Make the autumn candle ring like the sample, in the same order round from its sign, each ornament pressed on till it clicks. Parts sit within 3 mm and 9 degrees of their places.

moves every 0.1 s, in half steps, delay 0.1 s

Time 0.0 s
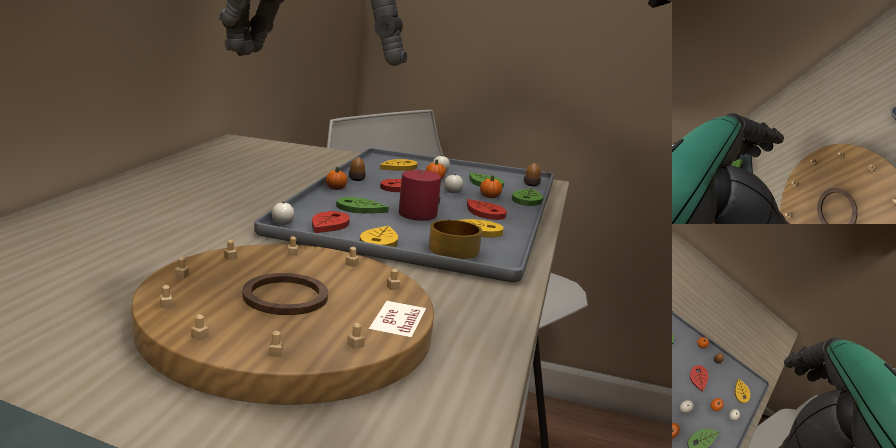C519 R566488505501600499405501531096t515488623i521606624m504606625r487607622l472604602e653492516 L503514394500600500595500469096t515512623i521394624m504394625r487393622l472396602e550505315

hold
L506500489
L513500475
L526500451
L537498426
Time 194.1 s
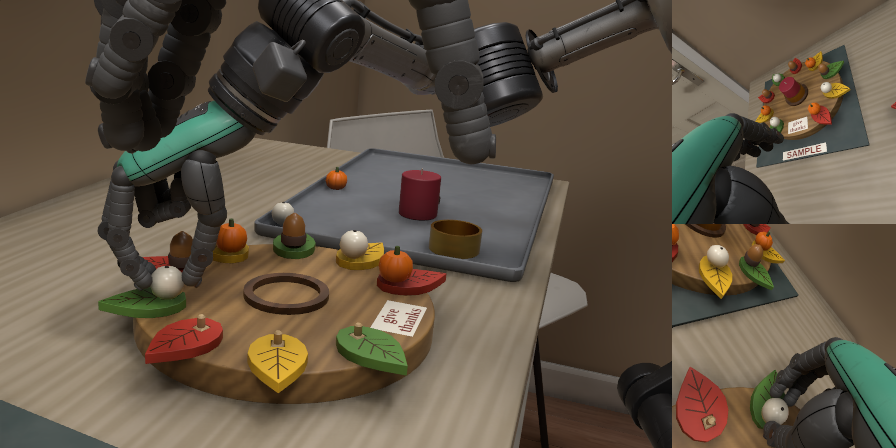C519 R475556382501600500400501497021t515529625i524564625m506565625r491541558l478541553e549525451 L502514315500600500600500492096t515512623i521394624m504394625r487393622l472396602e577496251

R517454558t500494500i500506500m500507500r500500502l500500502
R524460579i500505500m500505500r500500504l500500503e526486569
R529470592l501498505e536486578
R534478598r499500503l501498503
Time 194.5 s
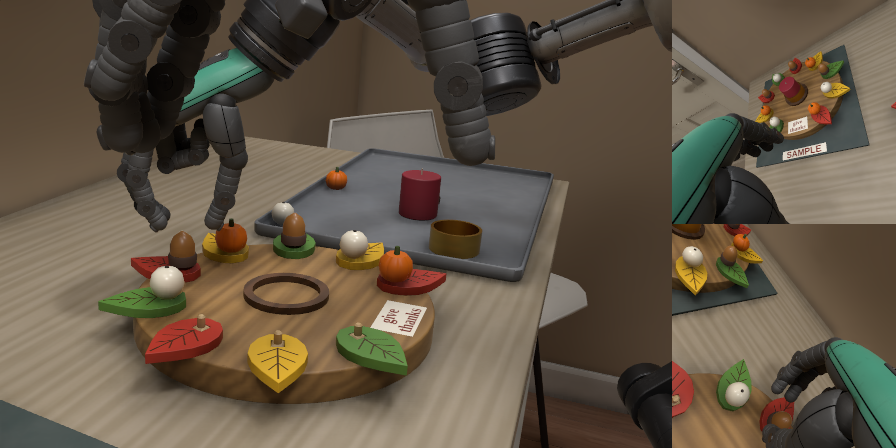C519 R478547393500600500400500497031t515524625i524569625m506570625r491541560l478541555e552522461 L502514315501600500600500492096t515512623i521394624m504394625r487393622l472396602e577496251

R538484599m501500500l501499503
R541486595r500500502l500500502
R545490594r500500502
R550494594
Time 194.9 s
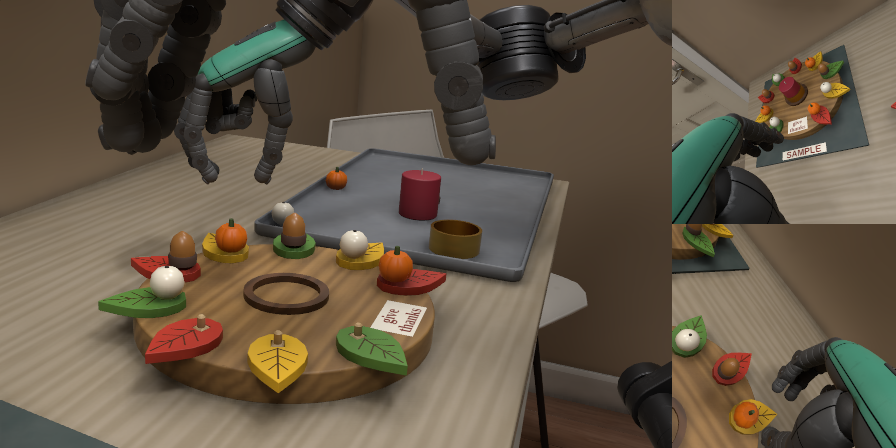C519 R486543414500600500400500497032t515523625i524570625m506570625r490541564l479539559e563520478 L502514315501600500600499492096t515512623i521394624m504394625r487393622l472396602e577495251

R551496593r500499501
R554496590r500499501
R558498589e596440564
R561500585e605420561
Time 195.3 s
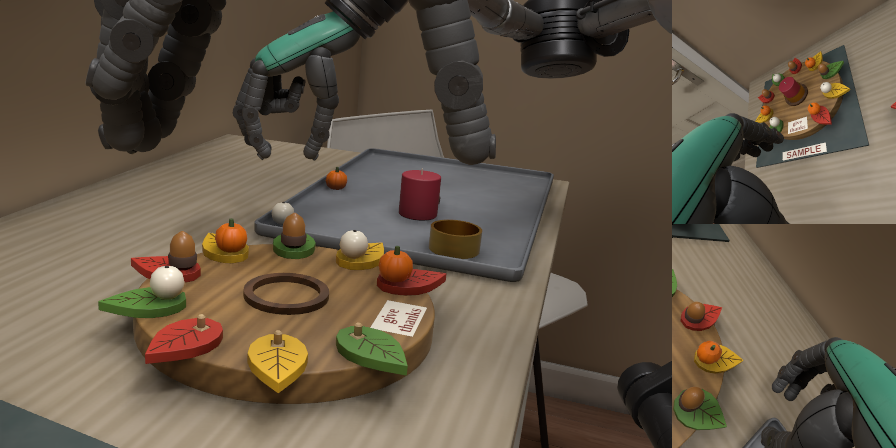C519 R497542434500600500400500497032t515523625i524570625m507570625r490540566l479539560e581514493 L502514315501600500600500492096t515512623i521394624m504394625r487393622l472396602e577495251

R565502584
R568504582499500498500
R569506580
R572510576
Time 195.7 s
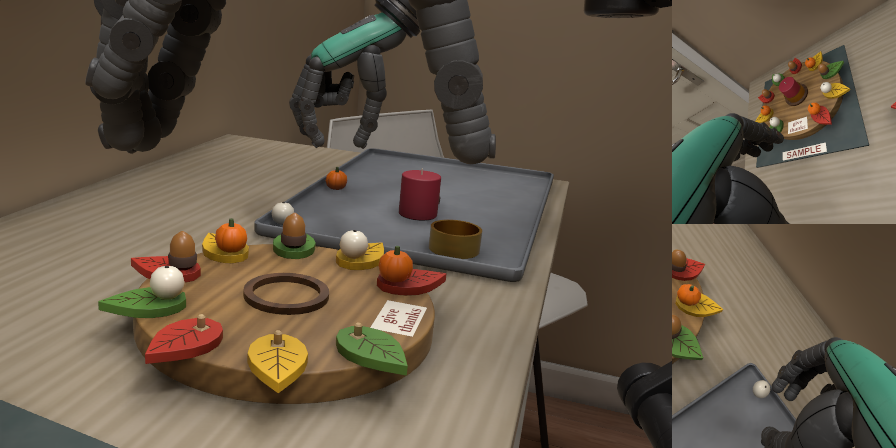C519 R511543452500600500400500497032t515523625i524570625m507570625r490540566l479539560e604493503 L502514316501600500600500492096t515512623i521394624m504394625r487393622l472396602e577496251

R576512575
R577516572
R578522568
R573534561
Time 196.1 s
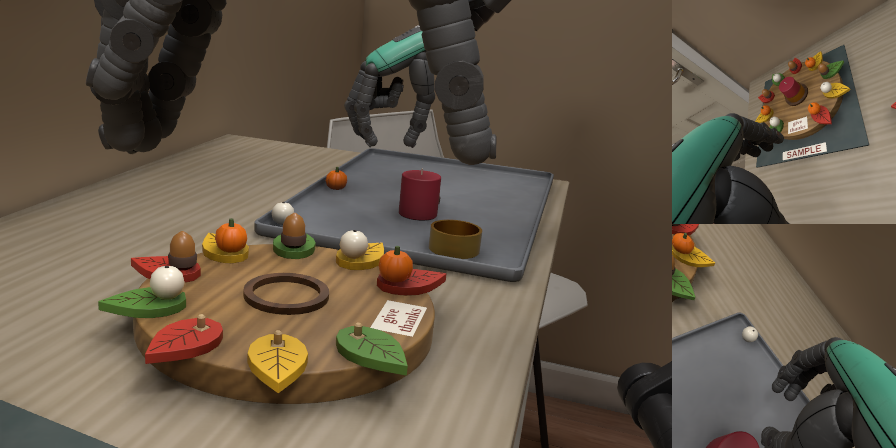C519 R527546468501600500400501498032t515523625i524570625m507570625r490540566l479539560e624465498 L502514315501600500600500492096t515512623i521394624m504394625r487393622l472396602e577496251

R564544550
R541546531
R519538516
R506522504
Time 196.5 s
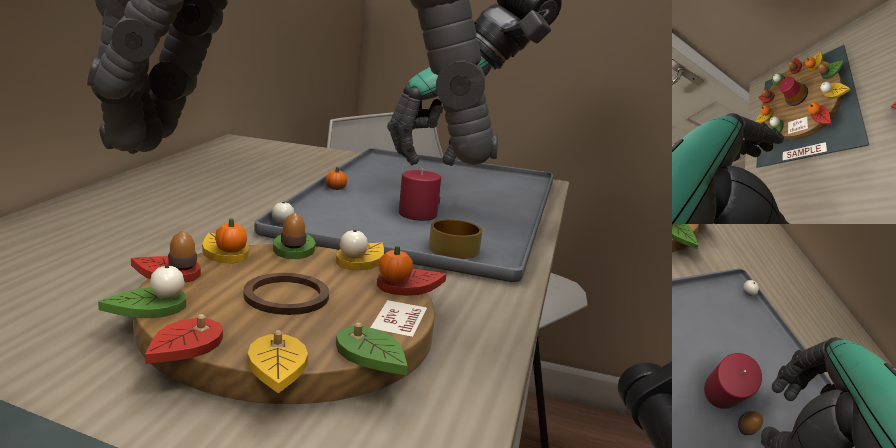C519 R540554478500600499400500498032t515523625i524570625m507570625r490540566l479539560e631457492 L502514315500600500600500492096t515512623i521394624m504394625r487393622l472396602e577496251

hold
hold
hold
hold
R501510493
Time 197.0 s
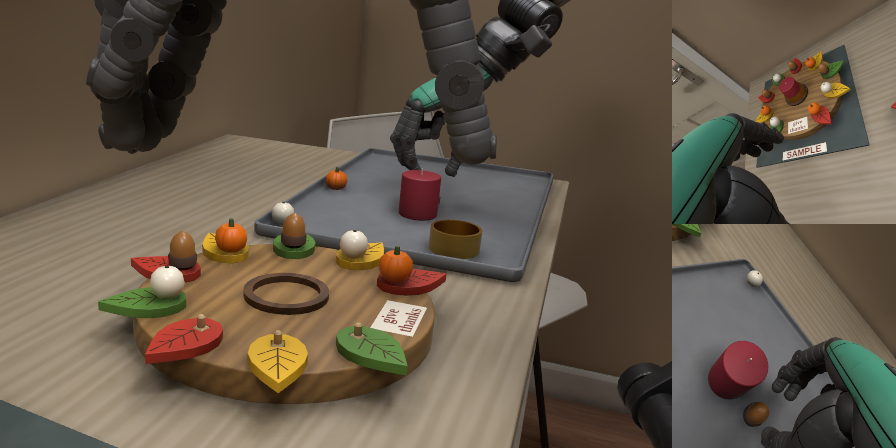C519 R540557479501600500400501498032t515523625i524570625m507570625r490540566l479539560e631459493 L502514315500600500600500492096t515512623i521394624m504394625r487393622l472396602e577496251

R503520486
R502528488
R501530497t500504500i500498500m500497500
R500520500t500506500i500496500m500495500
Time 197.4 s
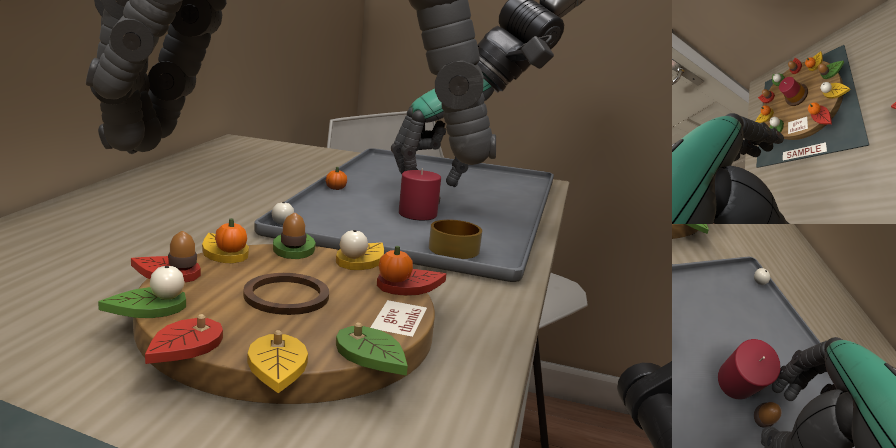C519 R541561477501600500400501498032t515523625i524570625m507570625r490540566l479539560e631463495 L502514315500600500600500492096t515512623i521394624m504394625r487393622l472396602e577496251

R500508500i500496500m500495500
R500502500t500505500i500496500m500495500
R500502500t500505500i500496500m500495500
Rt500505500i500496500m500495500
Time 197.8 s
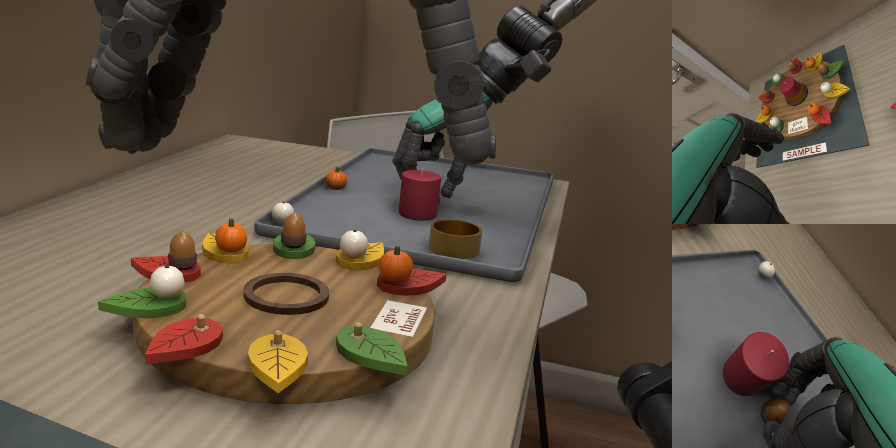C519 R541564477501600500400501498021t515529625i524566625m507565625r490540566l479539560e630465496 L502514315500600500600500492096t515512623i521394624m504394625r487393622l472396602e577496251

R500502500t500500499i500495500m499500500
Rt500500499i500495500
Rt500502499i500499500m500499499
Rt501507499m500496499
